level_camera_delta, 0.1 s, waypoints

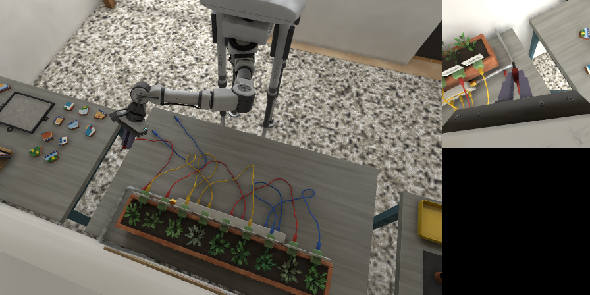R -390 916 495, -41 77 -48, -81 -7 58, 12. Base. Camera 1169, -3 89 46, 100 3 0

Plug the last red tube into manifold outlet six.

R505460512495504504488 B500500499
